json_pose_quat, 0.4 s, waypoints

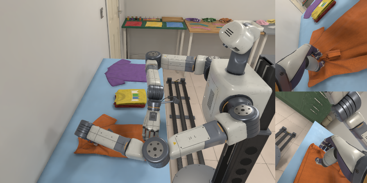R 385 113 103, 0 0 -100, 10 100 0, 40, tips 15 20 124, 21 74 125, 4 74 125, -13 75 122, -28 77 109. L 683 93 19, 4 0 -100, -6 100 0, 3, tips 16 -41 122, 21 -59 125, 4 -59 124, -13 -55 122, -28 -57 109. Base. Camera 426 797 816, 5 -83 -55, -100 -6 1
{"right": {"position": [0.385, 0.113, 0.103], "rotation": [0.000, -0.048, -0.999, 0.000], "gripper": 0.040, "thumb": [0.015, 0.020, 0.124], "index": [0.021, 0.074, 0.125], "middle": [0.004, 0.074, 0.125], "ring": [-0.013, 0.075, 0.122], "little": [-0.028, 0.077, 0.109]}, "left": {"position": [0.683, 0.093, 0.019], "rotation": [0.018, -0.028, 0.999, 0.001], "gripper": 0.003, "thumb": [0.016, -0.041, 0.122], "index": [0.021, -0.059, 0.125], "middle": [0.004, -0.059, 0.124], "ring": [-0.013, -0.055, 0.122], "little": [-0.028, -0.057, 0.109]}, "base": [0.000, 0.000, 0.000]}

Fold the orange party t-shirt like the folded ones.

{"right": {"ring": [-0.013, 0.074, 0.122], "little": [-0.028, 0.076, 0.109]}, "left": {"position": [0.683, 0.099, 0.032], "gripper": 0.000, "thumb": [0.017, -0.051, 0.118], "index": [0.020, -0.052, 0.123], "middle": [0.004, -0.056, 0.123], "little": [-0.027, -0.056, 0.109]}}
